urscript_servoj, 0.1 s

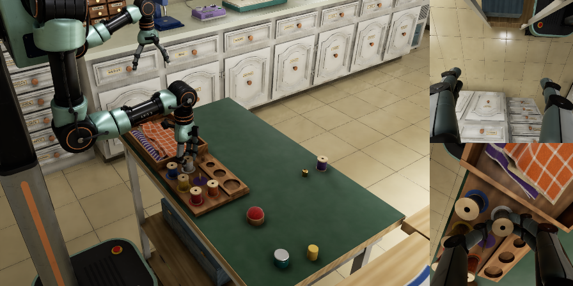R joints -11 -3 108 -3 -97 -36, 358 -224 56, 0 0 -100, 82 57 0, 24, tips 0 -20 146, 12 19 147, -12 22 147. L joints 18 17 91 17 -109 0, 505 338 162, 0 0 -100, -100 0 0, 126, tips 0 75 145, 12 -74 147, -12 -74 146. Torso joints 872. Base. Camera -117 -1169 827, 44 71 -56, 84 -54 -2
servoj([-0.1913, -0.0514, 1.8876, -0.0509, -1.6927, -0.6221]) # right
rq_move(207) # right
set_thumb([0.000, -0.020, 0.146]) # right
set_index([0.012, 0.019, 0.147]) # right
set_middle([-0.012, 0.022, 0.147]) # right
servoj([0.3227, 0.2924, 1.5890, 0.2895, -1.9084, 0.0053]) # left
rq_move(0) # left
set_thumb([0.000, 0.075, 0.145]) # left
set_index([0.012, -0.074, 0.147]) # left
set_middle([-0.012, -0.074, 0.146]) # left
set_torso([0.872])
set_base([0.000, 0.000, 0.0000])

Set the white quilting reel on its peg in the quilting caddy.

rq_move(205) # right
set_thumb([0.000, -0.021, 0.146]) # right
set_index([0.012, 0.021, 0.147]) # right
set_middle([-0.012, 0.024, 0.147]) # right
